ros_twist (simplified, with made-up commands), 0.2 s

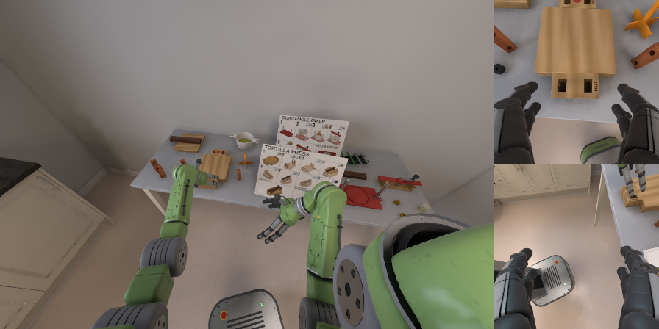R 361 -150 216, 20 63 -75, 91 -40 -9, 126, tips 18 -74 147, 18 74 147, -18 74 147, -18 -74 147. L 703 91 99, 50 -18 -85, -34 -94 0, 120, tips 18 69 147, 18 -66 148, -18 -67 148, -18 66 148. Base. Camera 110 -18 829, 66 -15 -74, -22 -98 0

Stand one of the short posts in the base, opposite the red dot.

right_twist: {linear: {x: 0.000, y: 0.000, z: 0.000}, angular: {x: 0.00, y: 0.00, z: 0.00}}
right_gripper: {position: 0.126}
right_thumb: {thumb_x: 0.000, thumb_y: 0.000, thumb_z: 0.000}
right_index: {index_x: 0.000, index_y: 0.000, index_z: 0.000}
right_middle: {middle_x: 0.000, middle_y: 0.000, middle_z: 0.000}
right_ring: {ring_x: 0.000, ring_y: 0.000, ring_z: 0.000}
left_twist: {linear: {x: 0.009, y: -0.002, z: -0.034}, angular: {x: 0.00, y: 0.00, z: 0.00}}
left_gripper: {position: 0.126}
left_thumb: {thumb_x: 0.000, thumb_y: 0.000, thumb_z: 0.000}
left_index: {index_x: 0.000, index_y: 0.000, index_z: 0.000}
left_middle: {middle_x: 0.000, middle_y: 0.000, middle_z: 0.000}
left_ring: {ring_x: 0.000, ring_y: 0.000, ring_z: 0.000}
cmd_vel: {linear: {x: 0.000, y: 0.000}, angular: {z: 0.00}}
